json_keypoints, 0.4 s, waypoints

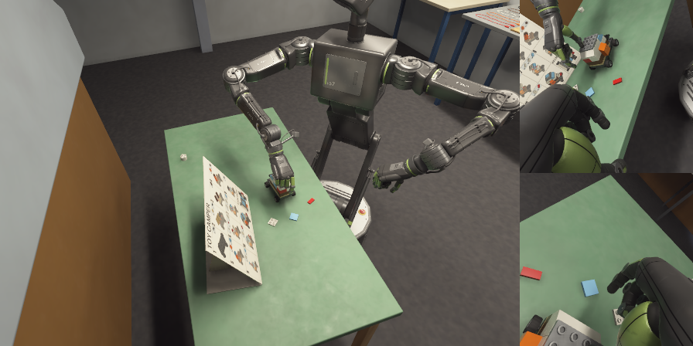R 464 -48 853, 0 -2 -100, 53 85 -2, 44, tips 13 7 121, 15 88 122, 6 43 74, -10 40 66, -21 39 60. L 368 303 941, 0 -1 -100, -12 99 -1, 25, tips 16 -19 124, 15 -74 125, 6 -44 74, -10 -40 66, -22 -39 59. Base. Camera 1228 384 1773, -58 -42 -69, -55 84 -5
{"right": {"points": [463.2, -45.5, 973.3, 446.8, -75.2, 853.9, 480.4, -21.0, 852.8], "thumb": [12.8, 6.9, 121.4], "index": [14.5, 88.0, 122.4], "middle": [6.0, 43.4, 73.9], "ring": [-10.0, 40.5, 65.8], "little": [-21.1, 39.2, 59.8]}, "left": {"points": [368.4, 304.1, 1061.2, 365.2, 325.4, 941.0, 370.7, 280.8, 941.3], "thumb": [15.7, -19.0, 123.9], "index": [15.3, -74.3, 124.8], "middle": [5.8, -43.5, 73.9], "ring": [-9.8, -40.0, 65.8], "little": [-21.6, -39.4, 59.4]}, "base": [0.0, 0.0, 0.000]}

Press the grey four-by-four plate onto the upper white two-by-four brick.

{"right": {"points": [461.6, -51.6, 973.3, 444.9, -80.4, 853.4, 479.7, -24.3, 853.3], "thumb": [13.1, 5.2, 121.7], "index": [15.4, 88.9, 123.2], "middle": [6.0, 43.5, 73.6], "ring": [-10.0, 40.5, 65.2], "little": [-20.9, 39.2, 59.9]}, "left": {"points": [370.4, 303.1, 1060.8, 367.1, 324.4, 940.6, 372.7, 280.2, 940.9], "thumb": [15.6, -18.9, 123.9], "index": [15.3, -73.5, 124.8], "middle": [5.7, -43.9, 73.6], "ring": [-9.9, -39.9, 65.8], "little": [-21.4, -39.5, 59.4]}}
